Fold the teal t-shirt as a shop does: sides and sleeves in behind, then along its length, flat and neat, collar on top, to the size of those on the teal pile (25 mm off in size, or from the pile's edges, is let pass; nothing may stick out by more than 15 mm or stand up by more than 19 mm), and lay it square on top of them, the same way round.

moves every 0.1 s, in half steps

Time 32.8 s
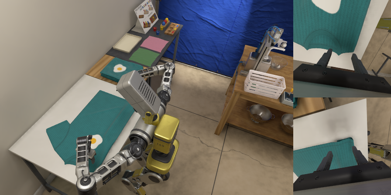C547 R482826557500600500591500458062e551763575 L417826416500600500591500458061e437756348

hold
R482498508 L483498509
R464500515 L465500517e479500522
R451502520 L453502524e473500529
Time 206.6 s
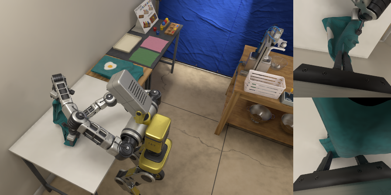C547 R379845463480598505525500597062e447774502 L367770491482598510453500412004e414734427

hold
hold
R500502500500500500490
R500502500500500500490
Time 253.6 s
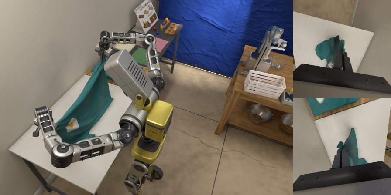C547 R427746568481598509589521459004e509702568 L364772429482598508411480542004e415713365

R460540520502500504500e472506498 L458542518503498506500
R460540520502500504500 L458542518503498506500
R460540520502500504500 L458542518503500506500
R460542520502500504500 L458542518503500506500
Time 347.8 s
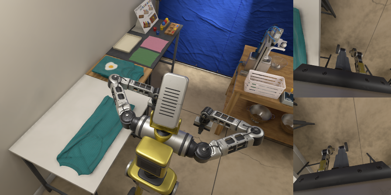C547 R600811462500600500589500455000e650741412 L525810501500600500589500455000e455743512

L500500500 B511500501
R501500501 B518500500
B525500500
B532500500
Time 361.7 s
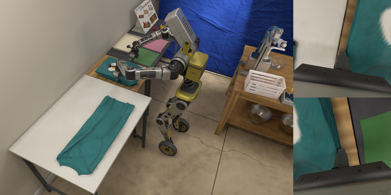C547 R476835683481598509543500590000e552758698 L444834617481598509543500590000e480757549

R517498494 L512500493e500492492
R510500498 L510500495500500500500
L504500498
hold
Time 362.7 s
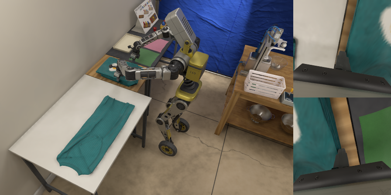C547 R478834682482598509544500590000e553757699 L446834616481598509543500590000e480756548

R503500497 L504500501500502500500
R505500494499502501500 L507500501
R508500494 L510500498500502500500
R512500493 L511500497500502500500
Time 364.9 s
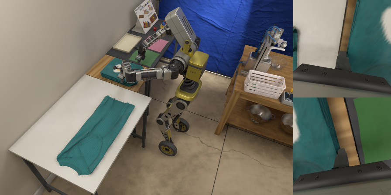C547 R491834678481598509547501588000e559754706 L455834610481598509547501588000e481754540

R506492508 L495494490
R504486507 L498486493
R504472504 L501472493
R504462504500500500510 L503460494500500500510
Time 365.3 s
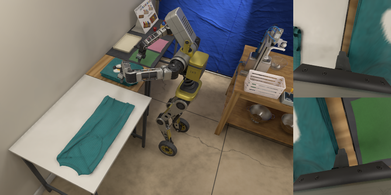C547 R492831679481598509547501588000e561752707 L455831608481598509547501588000e481752537

R506454503500500500508 L505454494499500499508
R507454501501500501515 L511454494499500499508
R513456498503500503500 L517456494
R518458495502502504516 L525456491500500497510
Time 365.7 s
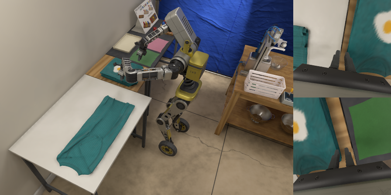C547 R494822679480597510547501588017e564747709 L457821607481598509547501588016e482748534

R522458494502502504500 L534458490498500496500
R524460489502502504508 L535460492497500497508
R524462489502500504500 L538464492
R524466489500500503506 L538466492500500497506
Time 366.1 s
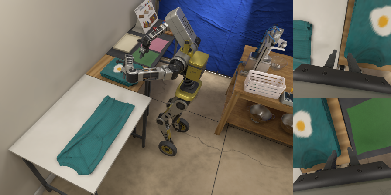C547 R499813677476597511547502588034e568742712 L464813605483598508547501588034e483745531

R522470491500500503500 L535470492
R520474491 L530476495
R513484495501500501500 L517486497
hold
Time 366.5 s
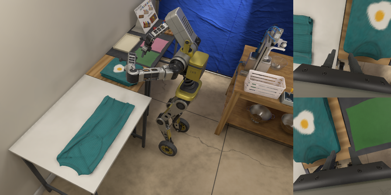C547 R503807676475596511547502588040e572739713 L470808604484598508547501588040e484743528

L500500500
hold
hold
B499500503
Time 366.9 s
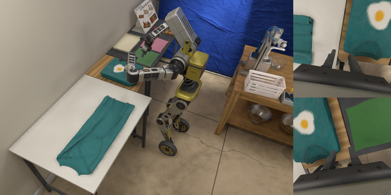C547 R503808676475596511547502588040e572739713 L470808604484598508547501588040e484743528

B499500509
B498500516
B497500522
R499500499 B495500528
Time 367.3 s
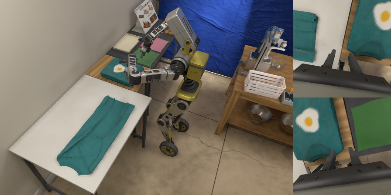C547 R499808670474596510543502590040e567739712 L471808597484598507542501591040e487743523

R500500497 B494500535
L500500497 B493500541
L500500497500498500500 B493500547
B492499552
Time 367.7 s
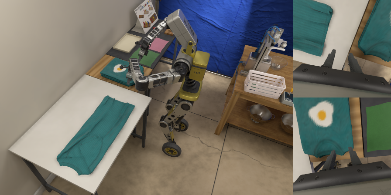C547 R493808656473596507531502595040e556739707 L474808580483598505530501596040e499743510

B491499557
R500500500 B490499562
B490500566
R499500499 B489500570
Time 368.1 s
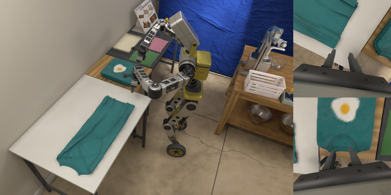C547 R487808635472596502513502599040e540739697 L483808556482598501511501599040e520743493

B488499574
B488499578
L501500499 B488499581
B487499583
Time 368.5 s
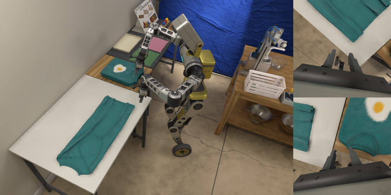C547 R485808608473596495489502599040e523739680 L499808530482598497488501599040e549743477

B486499584
B486499585
B487499587
B487499587
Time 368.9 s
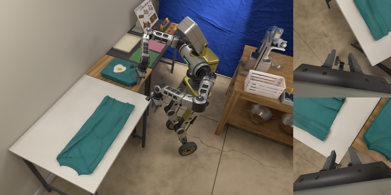C547 R491808578475596488465502593040e509739658 L524808507484598493463501593040e586743468

R501500499 B487499587
B486499586
B486499585
B487499583
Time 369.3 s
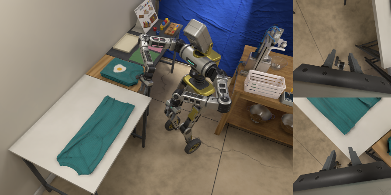C547 R504808551479596483442502582040e501739632 L554808490486598489441501581040e623743469

B488499581
B488499579
B488499576
B488499572
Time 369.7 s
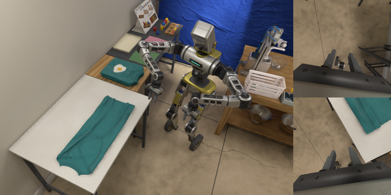C547 R521808530483596478425502566040e500739608 L584808482489598486424501565040e657743477

R499500501 B489499568
B490499563
L497500500 B491500559
B492500554
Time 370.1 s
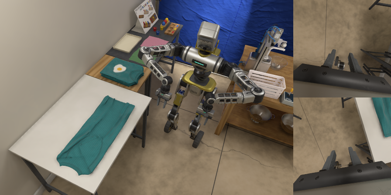C547 R538808516487596475414502551040e503739589 L608808481492598484413501550040e682743490

B493500549
B493499543
B494500537
R499498501 B495500530
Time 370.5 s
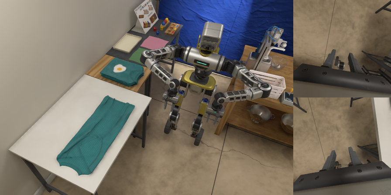C547 R550808509491596474408502540040e507739576 L625808483494598483408501539040e697743502

B496500524
R497500500 B497500518
L497500500 B499500512
hold
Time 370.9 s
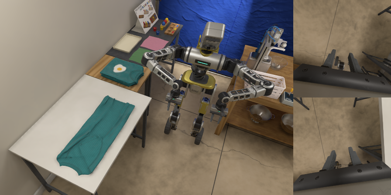C547 R555807507492596473407502536040e509739570 L631808484495598483406501534040e703743507

hold
hold
hold
hold
hold
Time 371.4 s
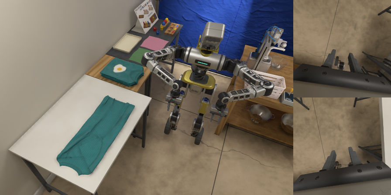C547 R555808507492596473407502536040e509739570 L630808484495598483406501534040e703743507

B504500500
B511500499
B519500498
B527500496
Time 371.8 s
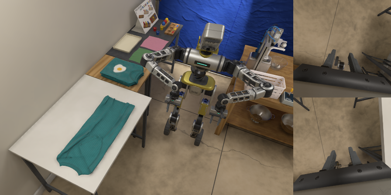C547 R553808502492596473407502536040e507739567 L628808479495598483406501535040e701743503

B535500495
B543500495
B549500495
B555499494
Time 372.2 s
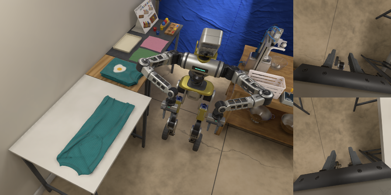C547 R544808485491596474407502538040e500739552 L619808461494598483407501536040e693743486

B560499493
B564499492
B568500492
B570500492
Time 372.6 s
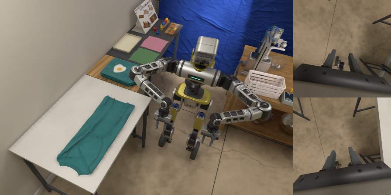C547 R530808462491596474408502540040e489739530 L605808436494598483408501538040e680743459

B572500492
B572499491
B572499491
B571499492
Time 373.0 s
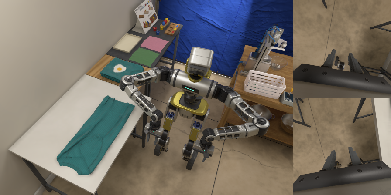C547 R515808436490596474409502542040e475739505 L588808408494598484409501541040e665743429

B568500492
B565500492
B561500493
B556499494
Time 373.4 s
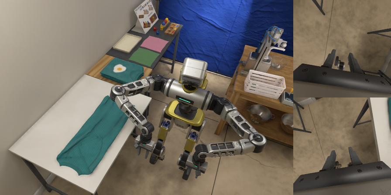C547 R501808413490596474410502544040e462739483 L574808383493598484410501543040e650743402

B549499494
B543500495
B536500496
B528500497
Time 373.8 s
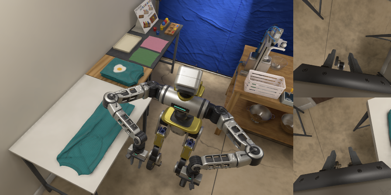C547 R491808398489596475411502545040e453739468 L564808368493598484410501544040e640743385

B520500497
B512500498
hold
hold
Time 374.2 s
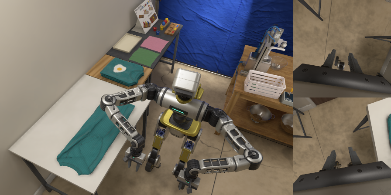C547 R489808395489596475411502546040e450739463 L561808364493598484410501544040e636743379

hold
hold
hold
hold
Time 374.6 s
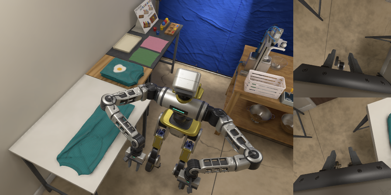C547 R489808395489596475411502546040e450739463 L561808364493598484410501544040e637743379

B501500496
B502500489
B504500481
B506500475
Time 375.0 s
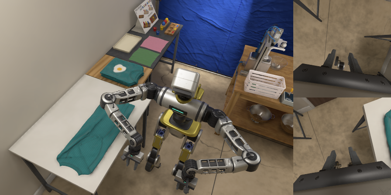C547 R485808397488596475413502549040e449739466 L556808364492598484412501548040e633743377

B507500469
R499500501 L497500500 B509500462
B510499456
B511499450
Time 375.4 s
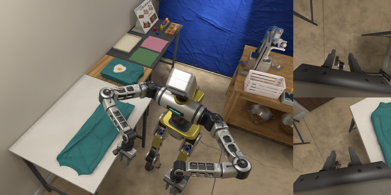C547 R473808404485596477419502559040e446739476 L540808362490598485418501558040e619743367

B512499444
B514500439
B515499434
B516499430
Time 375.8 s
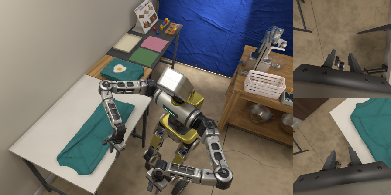C547 R456808418481596480432502573040e443739493 L514808365488598487430501572040e593743355

R499500501 L499500501 B516499426
B517499423
B518499420
B519498418
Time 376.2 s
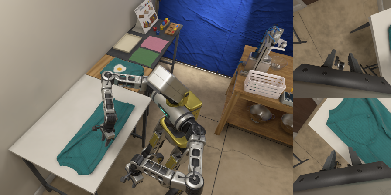C547 R440808440477596484450502587040e444739516 L483808375485598490449501586040e559743347

B519498416
B519498414
B519499413
B519499414
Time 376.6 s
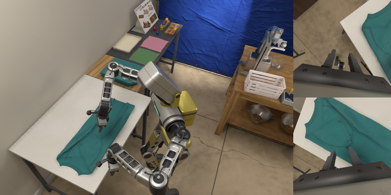C547 R427808467474596491474502596040e450739539 L453808393483598494472501596040e519743347

B519499415
B519498415
B519498416
B518498419
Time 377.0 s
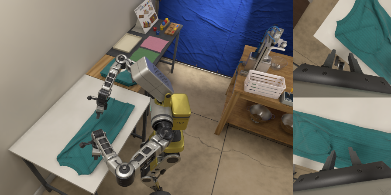C547 R422808497472596498499502600040e463739561 L429808418483598499497501600040e481743357

B517499422
B516499425
B516499428
B515499433
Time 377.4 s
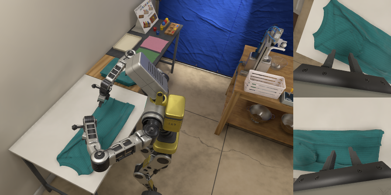C547 R424808522472596504520502598040e478739577 L413808445483598502519501598040e451743374

B514499438
B513500443
B512500448
B510500453
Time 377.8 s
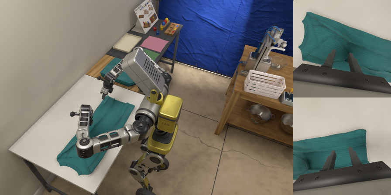C547 R429808541473596508536502593040e492739586 L406808466483598505535501594040e430743391

B509499459
B508499466
R499500499 L500500497 B506500473
B504500480
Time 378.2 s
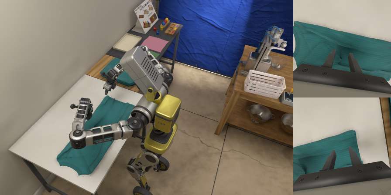C547 R433808552474596511545502589040e501739591 L403808479484598507544501590040e419743403

R500500497 B503500487
B502500493
hold
hold
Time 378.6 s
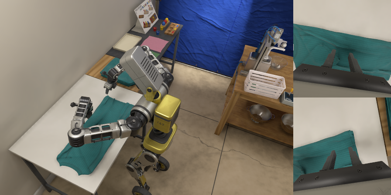C547 R434808553475596511547502588040e503739592 L403808481484598507545501589040e417743406

R495502506 L514500505
R488506513500498497500 L530502512
R484508518 L542504517499500499500
R484510518498498496500 L544504517
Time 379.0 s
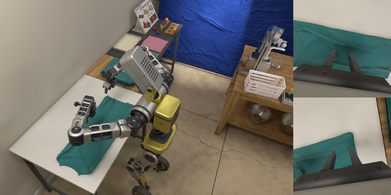C547 R432809556476596511546501589040e502740591 L409808484484599507545501589040e416743408

R482510519 L549506518500498497500
R481512520500498497500 L553506522500498497500
R479512522498498496500 L555508527
R479514522498498496500 L558508529500500497500
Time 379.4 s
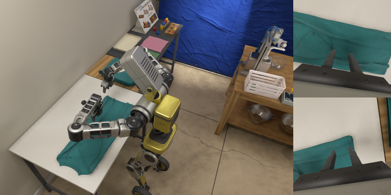C547 R428811560479597509545501589040e501742590 L420810489485599507544501590040e414743414

R481516520498498496500 L559510531498498496500
R485516519498498496500 L560510532e492498553
R488516519498498496500 L562512536500500497500e495498561
R489518517498496496500 L562514539500500497500
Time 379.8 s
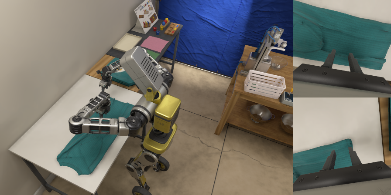C547 R425815564482598508543501590040e499744589 L433812496488599506544500590040e413743426

R493520513498496496500 L562516542498498496500
R499520510498498496500 L559516545
R504522507 L560516548500498497500
R506524505500500497500 L557516551500498497500
